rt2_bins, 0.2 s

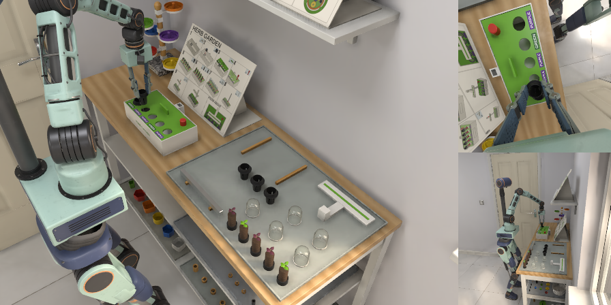R 389 337 164, 0 0 -100, -100 0 0, 34. Base. Camera -151 -935 1058, 44 60 -67, 80 -60 0

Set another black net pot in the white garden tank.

0 128 125 118 128 128 128 196 128 128 128
